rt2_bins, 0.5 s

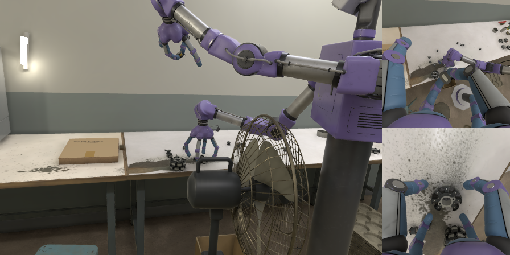R 602 -402 799, 0 0 -100, 8 100 0, 120, tips 0 -72 179, 69 0 179, 0 68 179, -68 0 179. L 697 -171 1350, -9 -70 -71, -52 -57 63, 12, tips 0 15 176, 116 0 177, -1 -16 177, -116 0 177. Camera 418 1075 1342, 16 -96 -25, -98 -18 5

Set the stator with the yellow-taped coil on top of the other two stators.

0 127 128 114 128 128 130 149 128 144 128 114 128 128 128 115 128 141 128 128 128 128 128 128 128 128 254 128 128 128 128 128 128 128 128 128 128 128 128
